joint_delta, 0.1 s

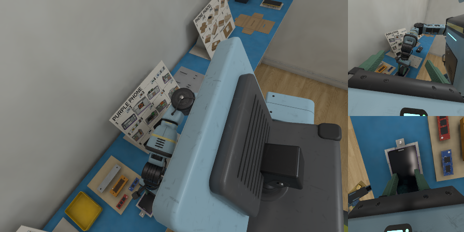R joints 108 3 -105 92 -99 54 13, 424 130 880, 7 35 -94, 98 -18 0, 44. L joints 27 48 40 123 -50 86 -41, 340 329 1188, 29 -94 -16, -95 -26 -16, 110. Torso joints 448. Base. Camera 218 132 1760, 26 -43 -87, -92 -37 -10

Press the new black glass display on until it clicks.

R495497498494498498498500 L500500499499500500499500 B500500500
